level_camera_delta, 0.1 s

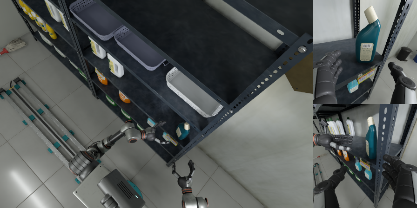R 313 1337 195, -7 24 97, 100 1 7, 87, tips 0 -54 145, 23 52 147, 0 51 147, -23 51 147. L 209 1351 405, 94 27 21, 22 0 -98, 116, tips 0 68 145, 23 -66 147, 0 -66 147, -23 -65 147. Base. Camera 1465, 10 91 41, 99 -11 0

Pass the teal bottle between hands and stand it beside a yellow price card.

R500500500500500500501t500499500i500500500m500500500r500500500 L484495496500500500499t500499500i500500500m500500500r500500500 B500500500
